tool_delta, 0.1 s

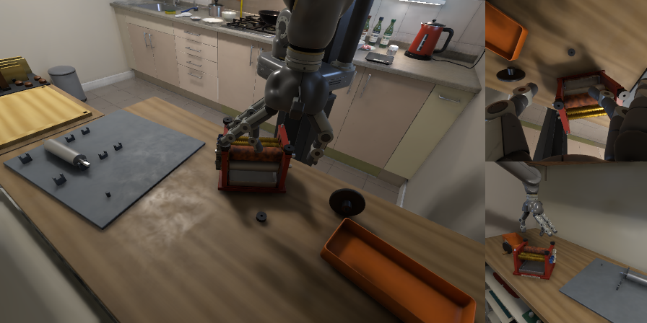R 108 296 398, 0 100 -1, -97 0 24, 96, tips 0 -66 176, 30 125 157, 0 53 178, -30 125 157. Base. Camera 480, 4 65 76, 100 -7 0

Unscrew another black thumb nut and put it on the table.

R482495494500499550481t500509500i500500500m500488500r500500500 B500500500
